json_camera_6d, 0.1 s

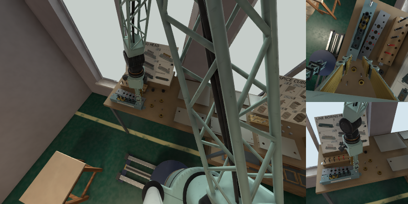R -99 -40 829, -1 54 84, 11 -83 54, 44. Base. Camera 781, 0 -55 -84
{"arm": {"position": [-0.099, -0.040, 0.829], "rotation": [-0.994, -0.102, 0.050, 0.113, -0.835, 0.539], "gripper": 0.044}, "base": [0.000, 0.000, 0.000]}

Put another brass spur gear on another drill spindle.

{"arm": {"position": [-0.047, -0.025, 0.835], "rotation": [-1.000, -0.024, 0.010, 0.026, -0.840, 0.542], "gripper": 0.044}, "base": [0.000, 0.000, 0.000]}
